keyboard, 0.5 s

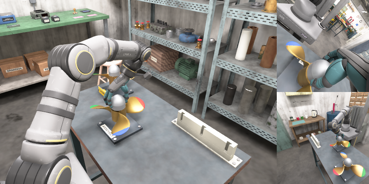R -84 456 646, 0 100 0, -89 0 -45, 51, tips 13 7 105, 18 70 105, 3 70 105. Base. Camera 589, 0 53 85, 100 1 0

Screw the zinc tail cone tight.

> a2 w1 e59 x15
